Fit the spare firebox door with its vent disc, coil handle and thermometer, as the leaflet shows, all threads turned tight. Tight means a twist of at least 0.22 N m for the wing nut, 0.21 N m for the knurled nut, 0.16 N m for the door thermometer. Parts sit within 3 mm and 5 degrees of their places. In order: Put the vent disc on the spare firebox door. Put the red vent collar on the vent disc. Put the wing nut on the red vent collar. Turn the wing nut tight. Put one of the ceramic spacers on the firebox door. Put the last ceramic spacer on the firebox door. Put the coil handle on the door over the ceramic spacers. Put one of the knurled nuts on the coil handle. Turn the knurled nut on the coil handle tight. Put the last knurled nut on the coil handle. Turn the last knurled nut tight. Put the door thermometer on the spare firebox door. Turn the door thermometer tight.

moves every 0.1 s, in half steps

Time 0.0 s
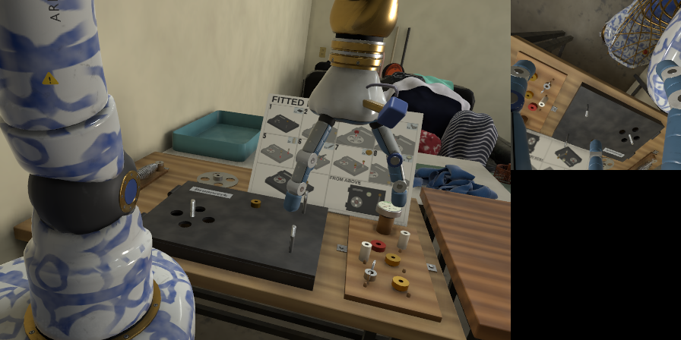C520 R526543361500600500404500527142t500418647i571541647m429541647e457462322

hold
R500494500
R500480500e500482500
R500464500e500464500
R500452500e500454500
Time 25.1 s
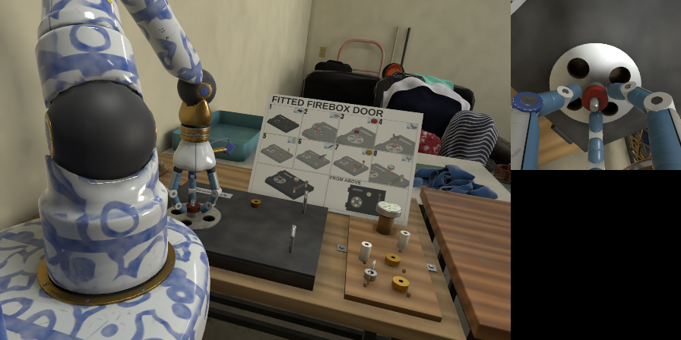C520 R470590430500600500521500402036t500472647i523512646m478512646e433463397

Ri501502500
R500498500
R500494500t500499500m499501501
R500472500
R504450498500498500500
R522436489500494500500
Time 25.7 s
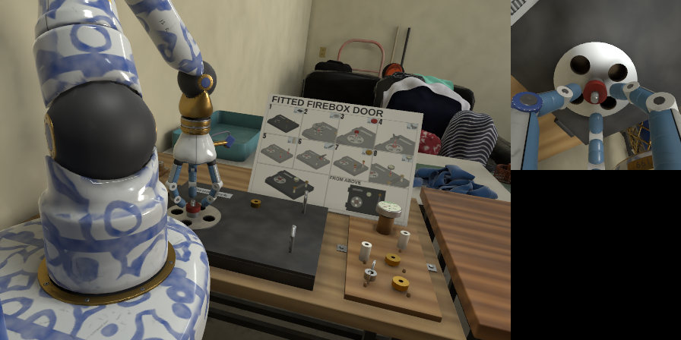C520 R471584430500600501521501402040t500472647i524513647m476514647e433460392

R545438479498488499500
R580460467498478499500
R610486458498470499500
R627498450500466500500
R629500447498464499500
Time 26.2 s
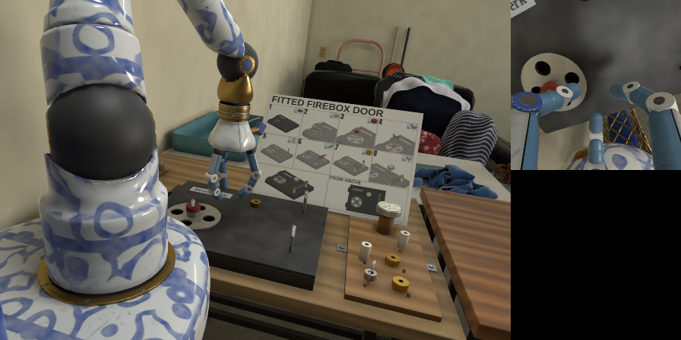C520 R493576421499600501541501409040t500472647i524513647m476514647e447454388

R629498447498464499500
R628498449498464499500
R628500449500464497500i501501500
R629500447500464497500
R629498447500464497500
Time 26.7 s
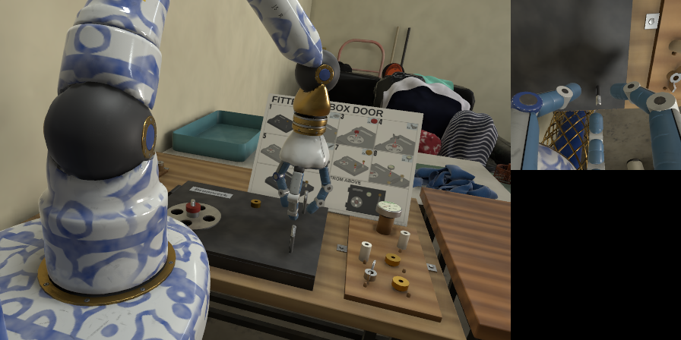C520 R527576408499600500569500427040t500472647i524514647m476514647e470457393

R631500448500464497500
R624506450501466498500e589536510
R614514453501468498500e587540506
R584538465500476497500e577542505
R550562479500486497500
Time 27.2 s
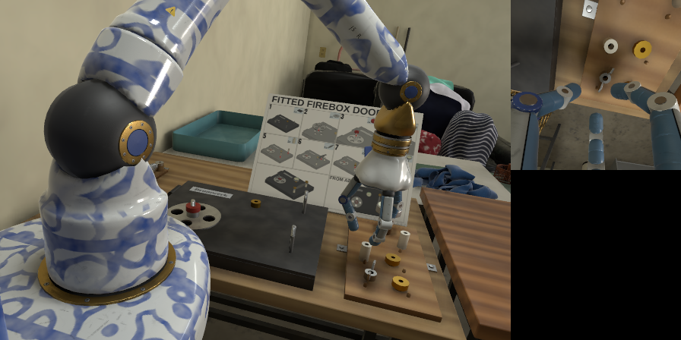C520 R557580396499600500587501450041t500472647i525514647m476514647e493467395

R523564493
R506552499
R499532502
R499512502
R499502502
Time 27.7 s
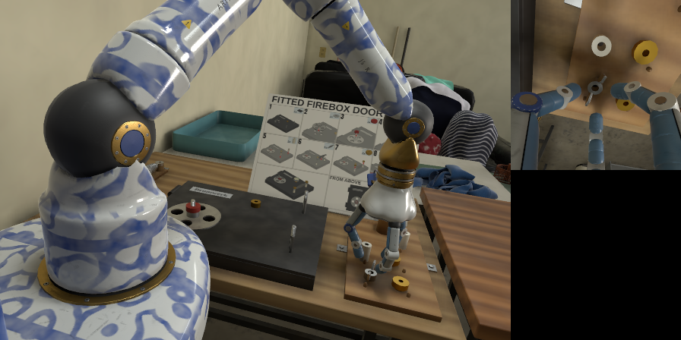C520 R560591395500600500588500452041t500472647i525514647m476514647e500473397

hold
hold
R499512502
R497524500
R500528500
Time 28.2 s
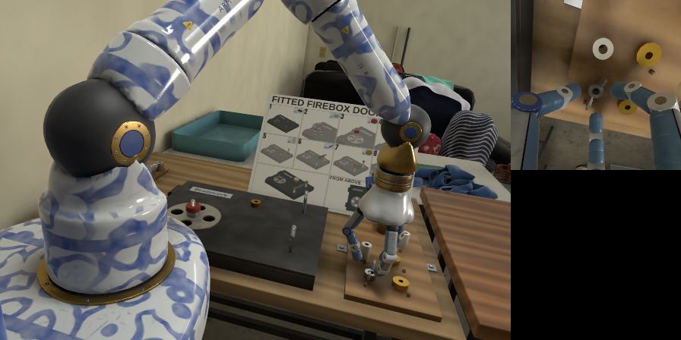C520 R560594395500600500588500452041t500472647i525514647m476514647e501474397

R500526500
R500524500
R500520500
R500512500
hold
